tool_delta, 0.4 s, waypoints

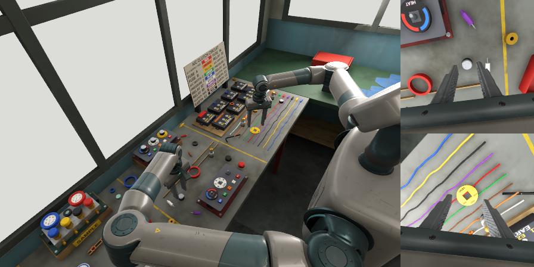R 255 852 959, 0 100 0, -100 0 -10, 68. L -152 851 535, 0 100 0, -63 0 -78, 42. Camera 907, -5 69 73, 100 7 0

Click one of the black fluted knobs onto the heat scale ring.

R499500542500500501500 L501499542500500495500
